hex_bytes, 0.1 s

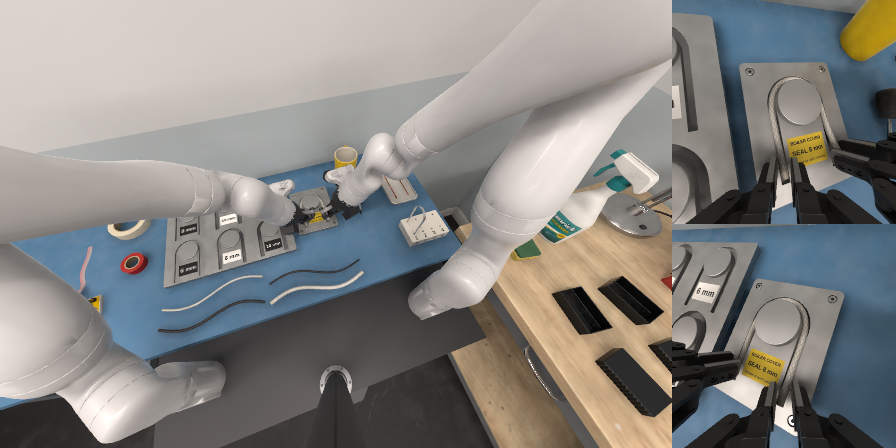R -21 599 391, -42 90 15, 76 26 59, 16. L -106 599 367, 23 90 38, 96 -28 8, 14. Camera 1490, 0 86 51, 100 0 0

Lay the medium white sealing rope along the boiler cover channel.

8127F57D1800800800CF181280A7D0800800800D52
